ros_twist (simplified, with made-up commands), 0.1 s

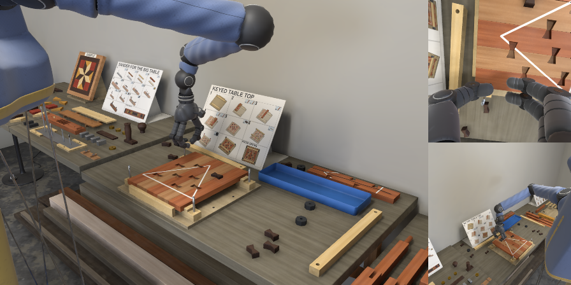R 596 -403 119, 1 0 -100, -93 36 -1, 22, tips 0 -23 159, 15 22 161, -15 22 160. Base. Camera -776 -993 724, 88 31 -37, 32 -95 -2

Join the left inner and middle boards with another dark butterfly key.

twist: {linear: {x: 0.141, y: 0.189, z: -0.038}, angular: {x: 0.02, y: -0.02, z: 0.07}}
gripper: {position: 0.022}
thumb: {thumb_x: 0.000, thumb_y: 0.000, thumb_z: 0.000}
index: {index_x: 0.000, index_y: 0.000, index_z: 0.000}
middle: {middle_x: 0.000, middle_y: 0.000, middle_z: 0.000}
cmd_vel: {linear: {x: 0.000, y: 0.000}, angular: {z: 0.00}}
